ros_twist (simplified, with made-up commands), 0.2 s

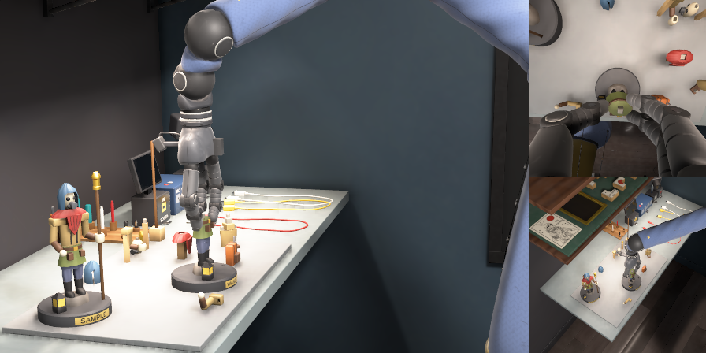R 788 -28 145, 1 -3 -100, 32 -95 4, 27, tips 0 -25 175, 15 23 177, -15 25 178. Base. Camera -195 1239 548, 54 -82 -20, -84 -55 -2

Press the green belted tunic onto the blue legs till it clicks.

twist: {linear: {x: 0.000, y: -0.002, z: -0.026}, angular: {x: 0.00, y: 0.00, z: 0.00}}
gripper: {position: 0.012}
thumb: {thumb_x: 0.000, thumb_y: 0.003, thumb_z: -0.007}
index: {index_x: 0.000, index_y: 0.006, index_z: 0.005}
middle: {middle_x: 0.000, middle_y: 0.011, middle_z: 0.005}
cmd_vel: {linear: {x: 0.000, y: 0.000}, angular: {z: 0.00}}
